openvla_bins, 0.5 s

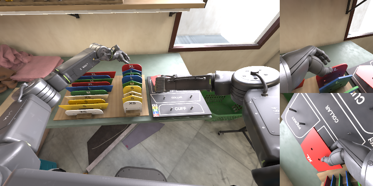R 125 -68 709, -12 -56 82, 29 77 57, 0, tips 14 34 104, 18 46 107, 3 43 104, -10 38 102, -23 40 92. L -76 -197 680, 65 45 62, 5 78 -62, 14, tips 13 -26 104, 20 -53 105, 5 -53 105, -8 -33 56, -18 -33 50. Base. Head 4 51. Camera 581, 0 -63 -78

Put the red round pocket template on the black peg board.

128 137 138 112 135 129 1 128 128 129 128 128 128 128 129 129 128 128 128 128 128 128 137 141 145 127 128 127 16 128 126 128 129 134 128 129 133 128 128 128 128 128 128 128 128 128 128 128 128
